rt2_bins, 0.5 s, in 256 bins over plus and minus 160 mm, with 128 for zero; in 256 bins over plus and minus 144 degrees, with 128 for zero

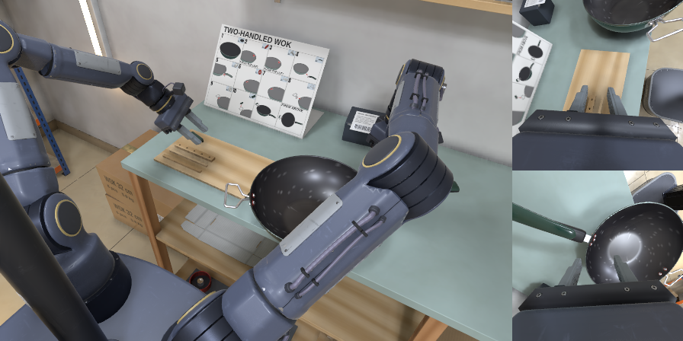R 597 -276 189, -5 11 -99, -88 46 9, 60. L 528 203 141, 32 -55 -77, -95 -16 -28, 36. Base. Camera -97 -350 746, 64 38 -67, 51 -86 0

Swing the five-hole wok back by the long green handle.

0 149 90 127 116 126 154 115 190 194 114 151 139 119 171 128 128 128
